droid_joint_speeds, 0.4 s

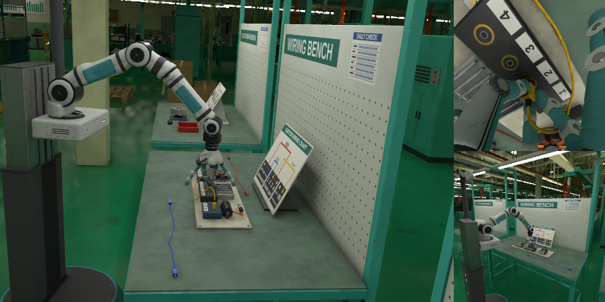R joints -1 55 81 6 44 -105, 676 32 884, -1 7 -100, -21 97 7, 8, tips 0 -12 147, 99 -32 140, 6 10 146, -6 10 147, -100 -33 140. Torso joints 764. Base. Camera 894 -1758 1531, -8 96 -27, 99 10 6

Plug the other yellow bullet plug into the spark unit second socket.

[0.00, 0.03, -0.01, 0.00, -0.01, 0.00, 0.96, 0.000, 0.000, 0.000, -0.011, 0.003, 0.006, 0.000, 0.000, 0.000, 0.000, 0.000, 0.000, 0.004, 0.001, 0.002, -0.001, 0.000, 0.000, 0.000]
